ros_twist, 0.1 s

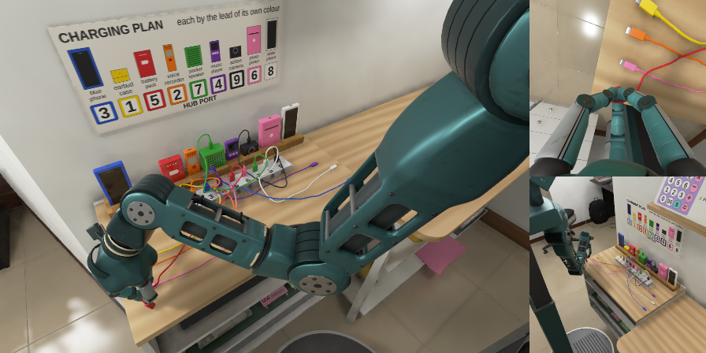R 347 332 59, 0 0 -100, -20 -98 0, 0, tips 0 -7 155, 5 3 155, -6 4 154. Base. Camera 10 283 592, 61 -42 -67, -55 -83 1

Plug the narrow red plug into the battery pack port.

twist: {linear: {x: 0.000, y: 0.000, z: 0.000}, angular: {x: 0.00, y: 0.00, z: 0.00}}
gripper: {position: 0.004}
thumb: {thumb_x: 0.000, thumb_y: 0.000, thumb_z: 0.000}
index: {index_x: 0.000, index_y: 0.000, index_z: 0.000}
middle: {middle_x: 0.000, middle_y: 0.000, middle_z: 0.000}
cmd_vel: {linear: {x: 0.000, y: 0.000}, angular: {z: 0.00}}
